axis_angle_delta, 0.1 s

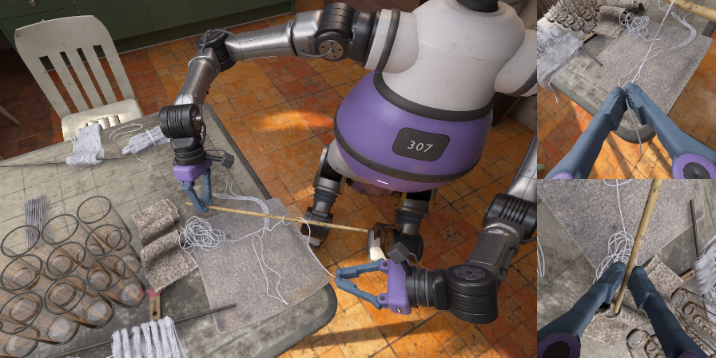R 425 -470 111, 35 25 -90, 94 -13 33, 5. L 523 -130 142, -3 -87 -48, -100 3 -1, 0. Camera 757 -228 725, -59 -15 -80, -27 96 2

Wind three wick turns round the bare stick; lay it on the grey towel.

right position: 0.0 0.0 0.0; gripper: 0.0
left position: 0.0 0.0 0.0
